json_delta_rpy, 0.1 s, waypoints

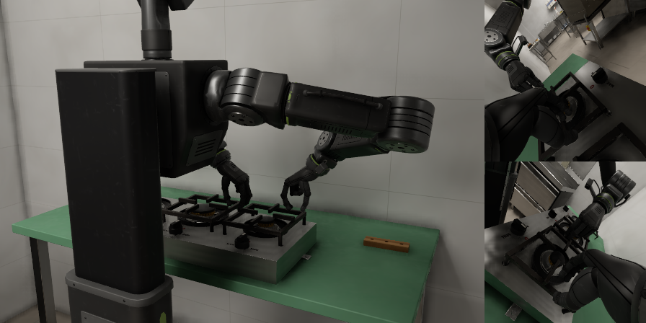R 340 -213 132, 0 0 -100, 0 100 0, 24, tips 12 21 104, 20 57 105, 5 58 106, -8 34 55, -18 33 49. L 299 -50 129, 1 -1 -100, 0 100 -1, 24, tips 13 -21 105, 19 -58 106, 5 -58 105, -9 -34 55, -18 -33 48. Base. Camera -734 -637 521, 86 47 -22, 48 -88 -1

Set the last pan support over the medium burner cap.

{"right": {"position": {"x": 1.0, "y": 0.1, "z": 15.3}, "rotation": {"roll": 0.1, "pitch": 0.6, "yaw": -0.1}, "thumb": {"thumb_x": 0.1, "thumb_y": -0.1, "thumb_z": 0.0}, "index": {"index_x": 0.0, "index_y": 0.1, "index_z": 0.0}, "middle": {"middle_x": 0.9, "middle_y": 0.3, "middle_z": -0.1}, "ring": {"ring_x": 0.0, "ring_y": 0.0, "ring_z": 1.0}, "little": {"little_x": 0.1, "little_y": 0.0, "little_z": 0.1}}, "left": {"position": {"x": 0.0, "y": 0.1, "z": 15.5}, "rotation": {"roll": 0.1, "pitch": 0.1, "yaw": -0.1}, "grip": 0.31, "thumb": {"thumb_x": 0.1, "thumb_y": 0.5, "thumb_z": 0.0}, "index": {"index_x": 0.0, "index_y": -0.1, "index_z": 0.0}, "middle": {"middle_x": 0.0, "middle_y": -0.5, "middle_z": 1.0}, "ring": {"ring_x": -0.1, "ring_y": -0.1, "ring_z": -0.5}, "little": {"little_x": 0.3, "little_y": 0.0, "little_z": 0.5}}, "base": {"forward": 0.7, "left": -0.7, "turn_left": 0.0}}
